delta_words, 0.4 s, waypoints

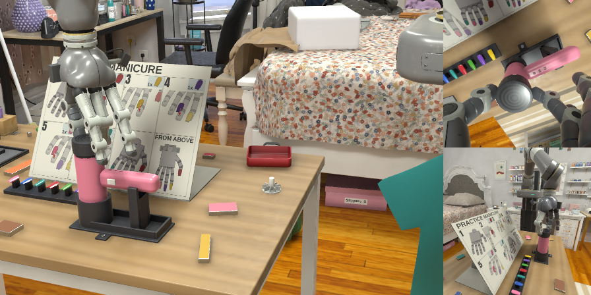R -260 375 1071, -1 100 1, 66 1 -75, 51, tips 0 -42 176, 30 95 176, 0 32 178, -30 94 176. Base. Camera 558, -1 35 94, 100 2 0

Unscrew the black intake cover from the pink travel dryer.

R left 2 down 7 away 1 tipaway 1 close 15t500525493i500501500m500459483r500500500 B500500500
